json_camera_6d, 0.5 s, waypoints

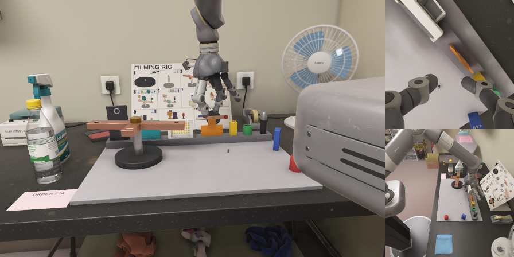R 60 -64 838, 6 94 34, 63 -29 72, 35, tips 0 -30 175, 30 125 157, 0 28 178, -30 123 158. Camera 330, -2 -95 -30
{"arm": {"position": [0.060, -0.064, 0.838], "rotation": [-0.774, -0.171, 0.610, 0.631, -0.294, 0.718], "gripper": 0.035, "thumb": [0.000, -0.030, 0.175], "index": [0.030, 0.125, 0.157], "middle": [0.000, 0.028, 0.178], "ring": [-0.030, 0.123, 0.158]}}

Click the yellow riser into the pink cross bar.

{"arm": {"position": [0.124, -0.064, 0.870], "rotation": [-1.000, 0.019, 0.003, -0.004, -0.350, 0.937], "gripper": 0.035, "thumb": [0.000, -0.031, 0.175], "index": [0.030, 0.124, 0.158], "middle": [0.000, 0.028, 0.179], "ring": [-0.030, 0.126, 0.156]}}
